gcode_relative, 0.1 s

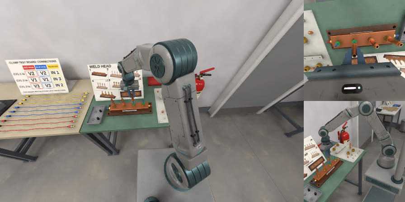R 498 266 158, 0 0 -100, -3 100 0, 14. Base. Head -2 50. Camera 1 147 677, 65 -3 -76, -4 -100 0

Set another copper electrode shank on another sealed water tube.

G91 G1 X-0.3 Y0.0 Z-4.4 A0.0 B0.0 C0.0 S0.3
